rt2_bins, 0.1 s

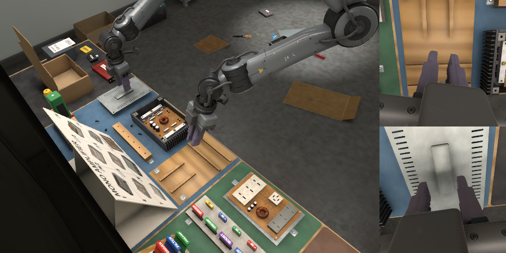R 257 -254 72, 0 0 -100, 3 -100 0, 40. L 275 209 133, 33 -7 -94, -20 -98 0, 17. Base. Camera 645 677 868, -40 -53 -75, -74 66 -7

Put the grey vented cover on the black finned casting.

0 127 127 128 129 128 127 146 128 128 128 128 128 128 210 128 128 128
